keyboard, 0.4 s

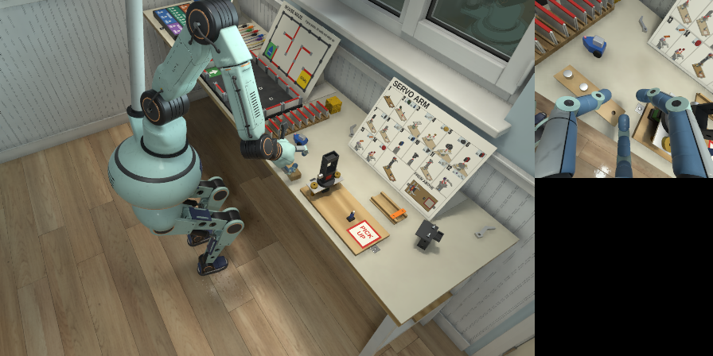R 115 889 883, 52 68 52, 66 7 -75, 42, tips 0 -29 147, 25 14 147, -25 15 146. Base. Camera 1734, 1 75 66, 100 -2 0

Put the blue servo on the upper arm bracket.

> a48 f1 w81 k1 q24 l1
